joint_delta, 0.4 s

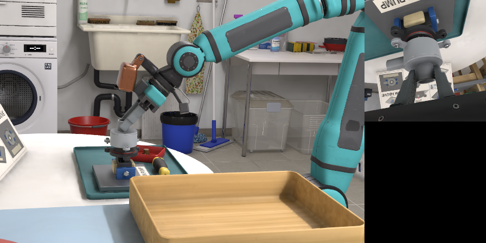R joints 4 -17 132 -1 23 1, 599 -40 866, 67 -5 -74, 8 100 0, 31. Camera 874 1430 1217, -27 -94 -22, -96 27 5

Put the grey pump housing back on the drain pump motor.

R501502505502494497490
